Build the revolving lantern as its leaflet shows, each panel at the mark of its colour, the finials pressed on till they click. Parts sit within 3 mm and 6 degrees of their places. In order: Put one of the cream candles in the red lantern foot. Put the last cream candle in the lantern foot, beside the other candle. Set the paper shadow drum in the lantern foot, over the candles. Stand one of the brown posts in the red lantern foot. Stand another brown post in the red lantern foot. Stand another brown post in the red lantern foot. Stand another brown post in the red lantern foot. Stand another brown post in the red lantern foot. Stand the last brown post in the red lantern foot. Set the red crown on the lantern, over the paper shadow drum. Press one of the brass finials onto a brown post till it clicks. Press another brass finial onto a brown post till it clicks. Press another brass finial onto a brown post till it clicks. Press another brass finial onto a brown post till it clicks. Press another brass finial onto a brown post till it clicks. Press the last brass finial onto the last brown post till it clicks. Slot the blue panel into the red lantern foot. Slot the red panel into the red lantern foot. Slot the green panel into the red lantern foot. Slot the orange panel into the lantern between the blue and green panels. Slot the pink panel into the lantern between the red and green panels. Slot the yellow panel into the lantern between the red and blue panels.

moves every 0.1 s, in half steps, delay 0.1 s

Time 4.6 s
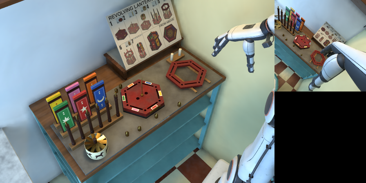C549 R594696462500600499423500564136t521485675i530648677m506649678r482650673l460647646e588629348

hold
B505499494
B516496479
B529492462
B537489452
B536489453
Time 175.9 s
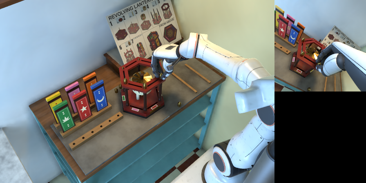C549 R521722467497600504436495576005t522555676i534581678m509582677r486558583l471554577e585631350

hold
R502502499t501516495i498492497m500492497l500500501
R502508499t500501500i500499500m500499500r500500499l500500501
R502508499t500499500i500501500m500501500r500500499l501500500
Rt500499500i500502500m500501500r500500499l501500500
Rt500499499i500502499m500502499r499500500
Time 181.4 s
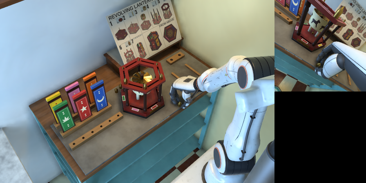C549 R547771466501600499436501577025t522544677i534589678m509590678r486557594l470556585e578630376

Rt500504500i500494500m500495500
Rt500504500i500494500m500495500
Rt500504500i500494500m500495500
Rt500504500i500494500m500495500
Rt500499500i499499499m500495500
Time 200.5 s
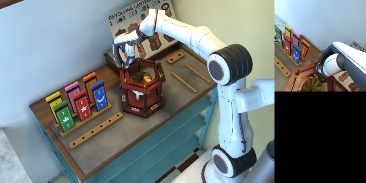C549 R477721485492598484417502555006t521553675i535579678m508581677r486558584l472553579e563636393

R502504499
R502508499
R501512498
R503514497
R503518497
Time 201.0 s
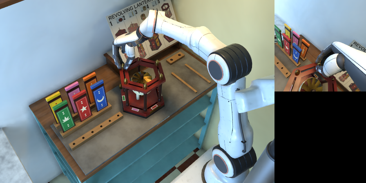C549 R477723485492598484417502555006t521553675i535579678m508581677r486558584l472553579e563636394

R504518499
hold
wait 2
R501508498
R501500498
R501494498
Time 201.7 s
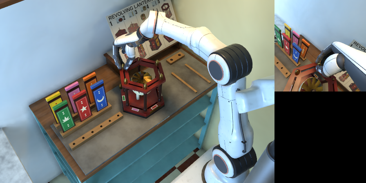C549 R477723485491598485417501555006t521553675i535579678m508581677r486558584l472553579e563636394

R503490497
R501486498
R502484499
R502488499
hold
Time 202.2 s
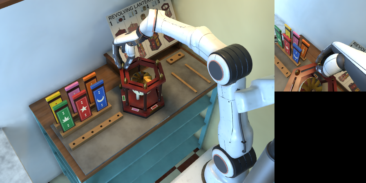C549 R477722485492598484417502555006t521553675i535579678m508581677r486558584l472553579e563636393

hold
R499500498t502514495i498492497m500493496l500500501
R499506498t501505499i499497499m500497499l500500501
Rt500499500i500501500m500501500l501500500
Rt500499500i500501500m500501500l501500500
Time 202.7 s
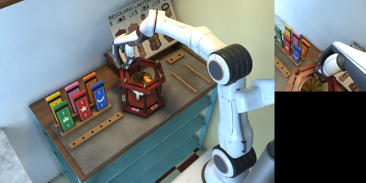C549 R477722485492598484417502555007t521552676i535579678m508582677r486558584l471553579e563636393

R504498499t500498500i500502500m500502500
Rt500498500i500502500m500502500
Rt500494500i500507500m500506500r500500502l500501501
Rt500493500i500511499m500508500r500499503l500501502
Ri499508499m501505500
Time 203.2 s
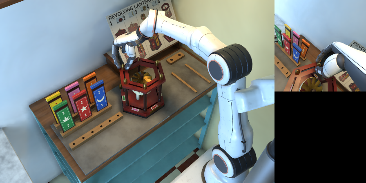C549 R477722485492598484417502555018t521547676i535585678m508587677r486558585l470553579e563636394

Ri499504500r499500503l500501502
R501494498t501499501i499500501r499500503
R501476498l500501502
R501452498500498500500r500500503
R500434500500496500500r500500503l501501502
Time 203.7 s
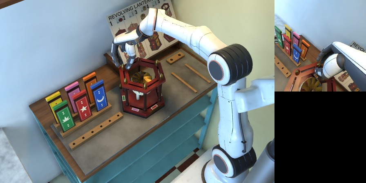C549 R477719485492598484417502555027t521542677i534591678m509591677r486557589l470554582e563636393

R497428505500492500500r500500503
R493432511500482500500r500500503l500501501
R486442517502470499500
R484468522502466499500
R484496524502464499500
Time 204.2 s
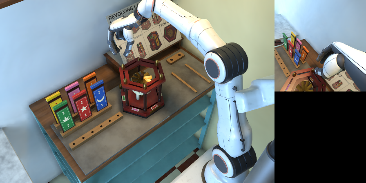C549 R475702488495599485409502540027t521542677i534591678m509591677r486557594l469555584e561638397

R484526524502462499500
R482548522502462499500
R482568522502464501500
R484578522502464501500
R485586521502462501500
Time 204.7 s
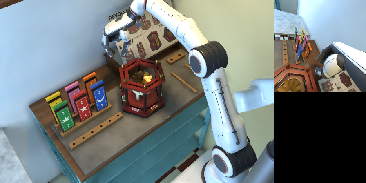C549 R470713494501599487400502507027t521542677i534591678m509591677r486557594l469555584e553649413

R484590522502462501500
R484592522503464503500
R483590520503466503500
R489588514501472502500
R497588505501480502500
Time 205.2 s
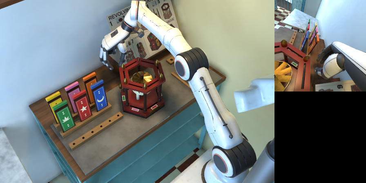C549 R465738500504599490404501472027t521542677i534591678m509591677r486557594l469555584e544669429

R505586496501490502500
R512580490
R512564490
R510544493
R505522494502500499500
